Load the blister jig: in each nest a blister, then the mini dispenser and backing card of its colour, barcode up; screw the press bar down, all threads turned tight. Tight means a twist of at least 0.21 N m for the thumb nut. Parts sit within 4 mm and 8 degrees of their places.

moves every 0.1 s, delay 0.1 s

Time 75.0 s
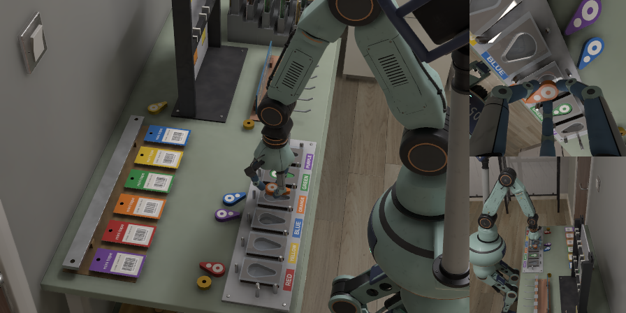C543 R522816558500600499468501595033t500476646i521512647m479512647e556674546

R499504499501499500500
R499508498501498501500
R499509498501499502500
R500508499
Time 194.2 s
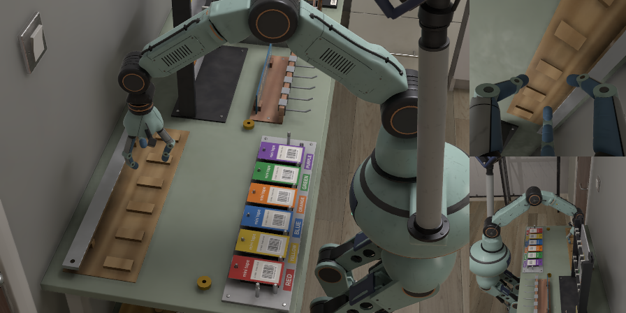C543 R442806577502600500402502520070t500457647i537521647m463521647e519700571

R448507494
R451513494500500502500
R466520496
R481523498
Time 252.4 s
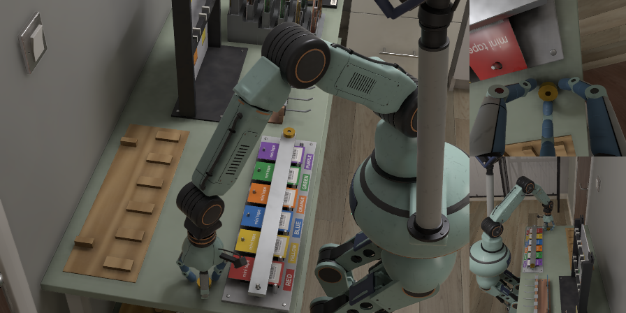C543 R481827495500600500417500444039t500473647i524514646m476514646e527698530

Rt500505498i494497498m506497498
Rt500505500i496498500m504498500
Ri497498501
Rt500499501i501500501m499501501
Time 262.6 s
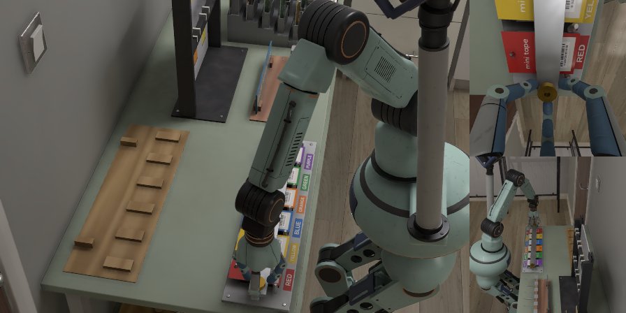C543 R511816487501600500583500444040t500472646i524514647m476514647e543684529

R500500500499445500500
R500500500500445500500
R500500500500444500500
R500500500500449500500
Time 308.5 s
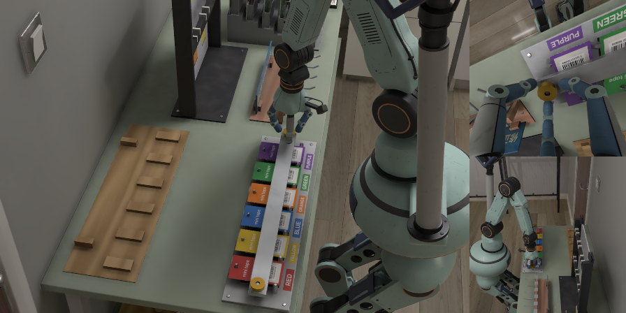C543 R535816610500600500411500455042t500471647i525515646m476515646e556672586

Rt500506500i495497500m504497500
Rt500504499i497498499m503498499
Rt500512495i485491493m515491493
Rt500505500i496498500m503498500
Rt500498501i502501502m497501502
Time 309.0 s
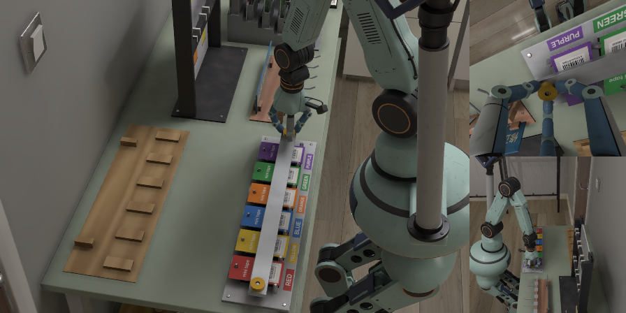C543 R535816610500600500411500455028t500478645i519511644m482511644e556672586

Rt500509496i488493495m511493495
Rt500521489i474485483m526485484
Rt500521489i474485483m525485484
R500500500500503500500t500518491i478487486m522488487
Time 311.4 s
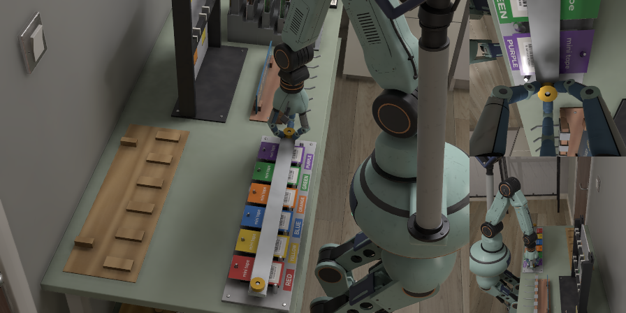C543 R535817610501600500430501571025t500480644i518510645m483511644e556673586

R499499500500542500500
R499499500500539500500m528480479
R499500500500524500500
R499500500500509500500
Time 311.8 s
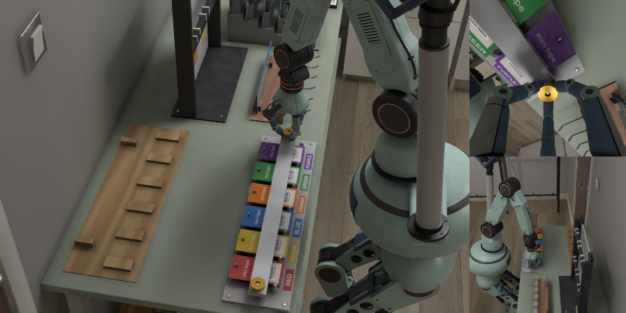C543 R535817610501600499480501598025t500480644i518509645m483511644e556673586

hold
hold
R499499500500517500500
R499500500500535500500
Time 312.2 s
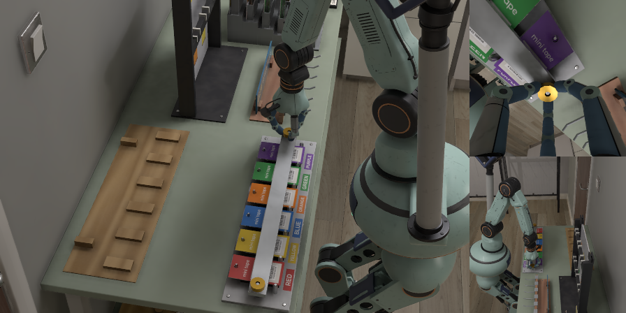C543 R535817610501600499485501599025t500480644i518509645m483511645e556673586

R499500500500542500500
R499499500501539500500
R499500500501525500500i467484475
hold
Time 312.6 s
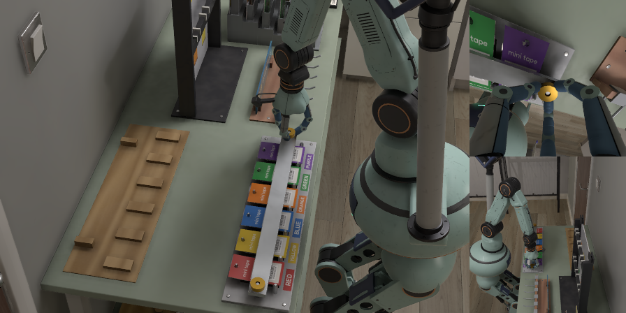C543 R535817610501600500540500592025t500480644i518509645m483512645e556673586

Rt500524486i466485475m527478479
hold
R499499500500503500500
R499499500500515500500
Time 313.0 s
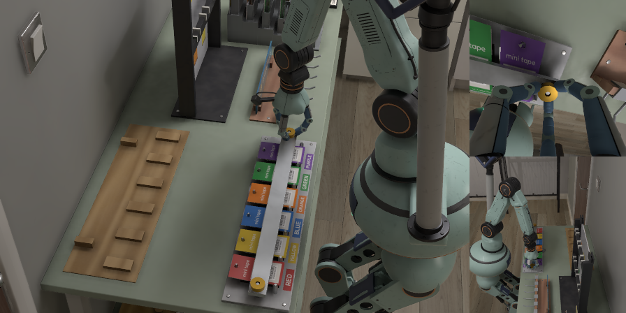C543 R535817610501600500544500590025t500480644i518509645m483511645e556673586

R499500500500527501500
R499500500500533501500
R499500500500533500500
R499500500500521500500
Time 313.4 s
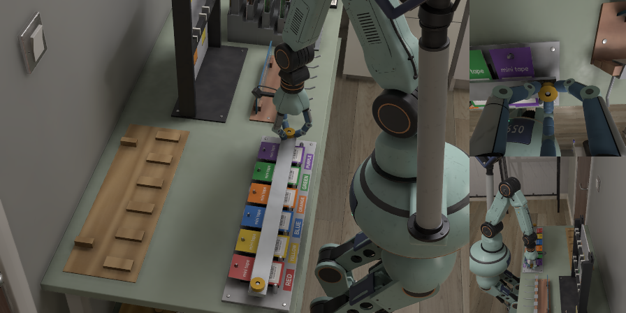C543 R535817610500600499574500567025t500480644i518509645m483512645e556673586

R499500500500508500500i465486475m526477479
hold
hold
R500500500500512500500i465488474m525475479
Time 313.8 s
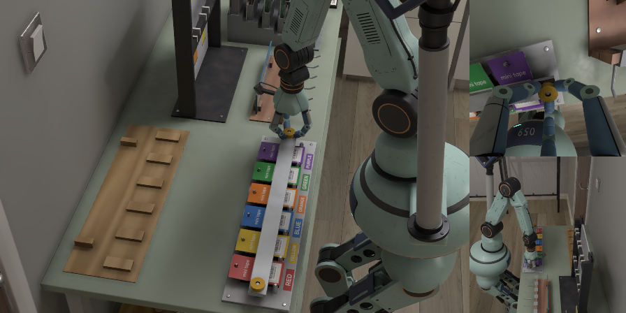C543 R535817610501600499582500557025t500480644i519508645m484513644e556673586

R500500500500524500500
R499500500500529500500
R499499500500527500500
R500499500500517500500i464489474m524474479
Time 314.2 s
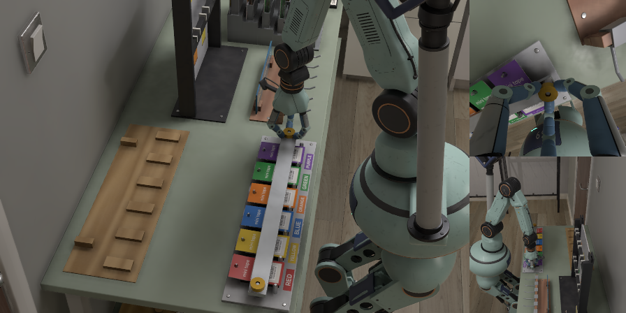C543 R535817610501600499596500528025t500480644i519508644m484513644e556673586

hold
hold
Ri463490474m523473479
hold
R500500500500507500500
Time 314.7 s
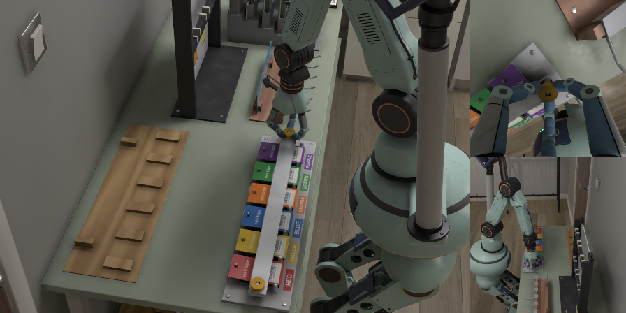C543 R535817610501600499598500520025t500480644i519508644m484513644e556673586

R500500500500516500500t501524486m522472479
R500499500500518500500
Rt501524486i462491474
hold
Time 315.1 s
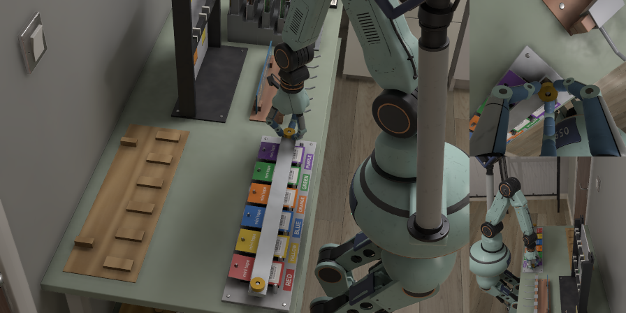C543 R535817610501600499600499502025t500480644i519508644m484513645e556673586

Rt501524486i462492474m522470479
hold
Rt500513494i479494489m513483491
Rt500501500i501500500m501500500
Rt500498500i502501500m499501500
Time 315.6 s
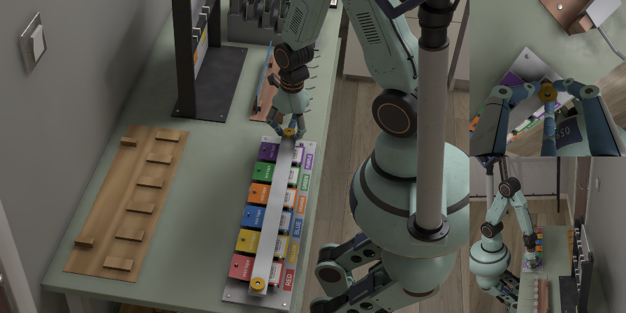C543 R535817610501600499600499502026t500479645i519507644m483514645e556673587

Rt500498500i502502500m498501500
hold
R500500500
R500498500
R500494500
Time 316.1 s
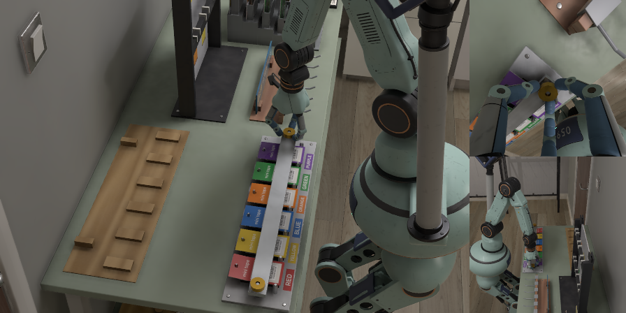C543 R535817610501600499600499501032t500476645i522509645m482515645e556673586

R500488500
R500480500
R500473500t500499500i501502500m497500500
R500470500t500497501i502503501m496499501
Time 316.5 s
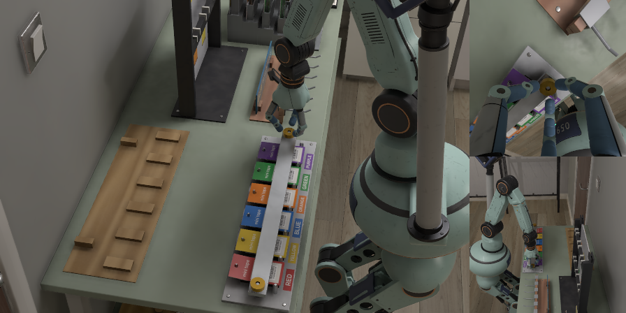C543 R535811610500600499600500501032t500476645i522509645m482515645e560670583

R500473500t500496501i502504501m495499501
R500480500t500497501i502503501
R500489500t500498501i501502501
R500496500
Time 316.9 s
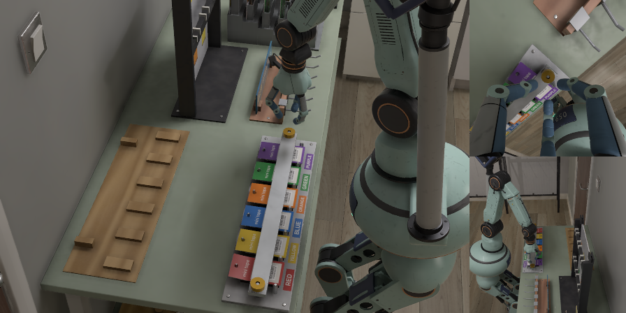C543 R535800610500600499600500501039t500473646i524513646m477514646e570665575

hold
Ri500501500m499500500
hold
hold
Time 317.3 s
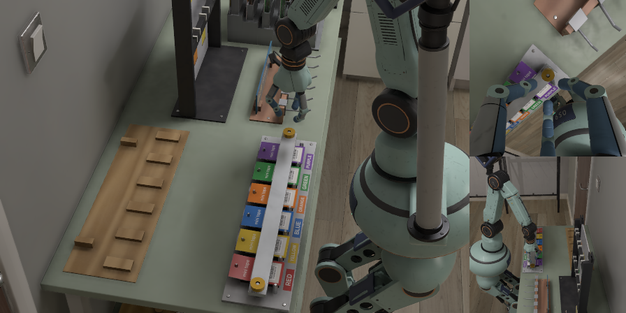C543 R535799610501600499600499501040t500472647i524514646m476514646e570665575

hold
hold
hold
hold
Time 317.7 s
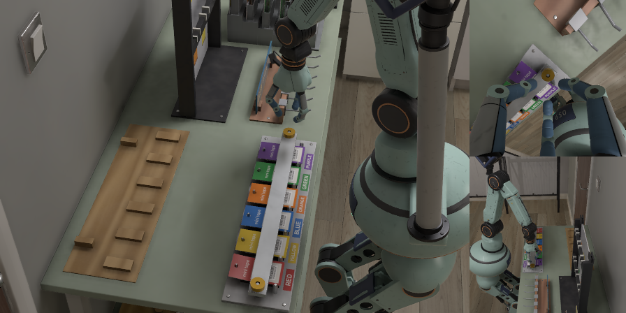C543 R535799610501600499600499501040t500472647i524514646m476514646e570665575

hold
hold
hold
hold
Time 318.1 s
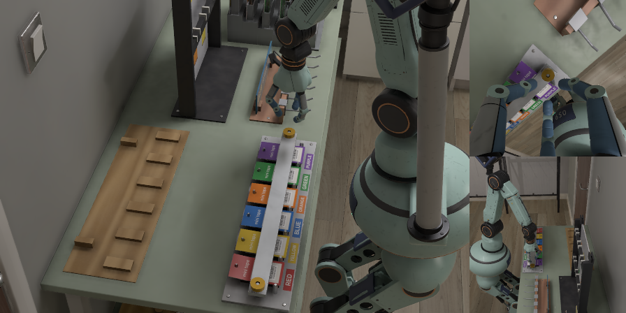C543 R535799610501600499600499501040t500472647i524514646m476514646e570665575

done
